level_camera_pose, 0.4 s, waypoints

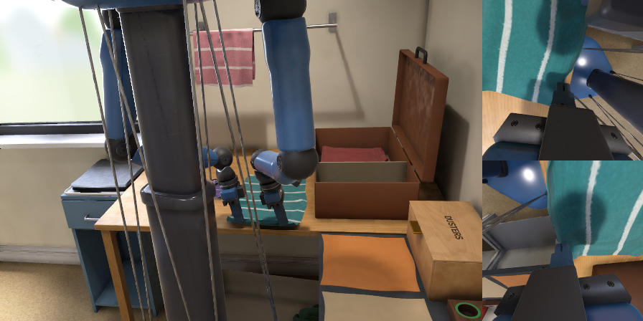R 85 725 1200, 25 96 -10, 16 6 98, 2. L -63 726 1239, 18 98 -9, -16 -6 -98, 2. Base. Camera 1516, -3 38 92, 100 8 0
R521681550525596490516506598002 L484682560518598491484494402002 B500500500

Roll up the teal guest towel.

R522677551522595476516520597004 L484677560515596477484480403003
